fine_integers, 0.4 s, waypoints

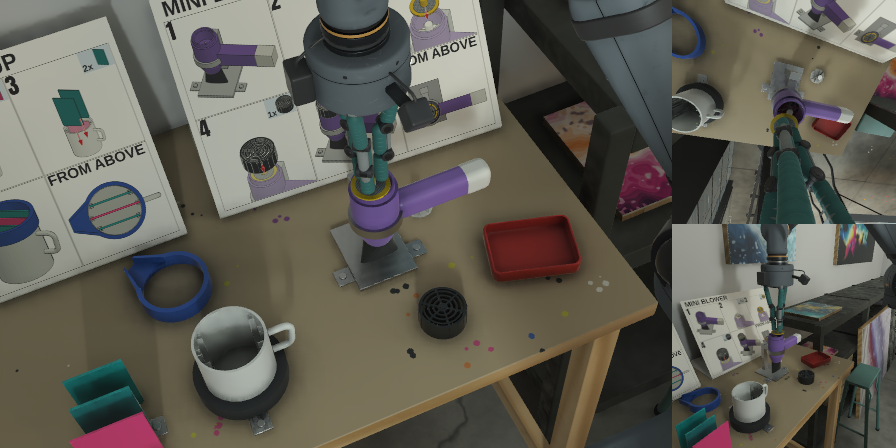R 543 158 197, 0 0 -100, 83 -56 0, 11. Camera -67 371 938, 60 -16 -79, -38 -92 -9
54276,15768,19724,27724,14770,-2,1061

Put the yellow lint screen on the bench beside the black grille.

48026,19394,16753,29496,10785,-72,0
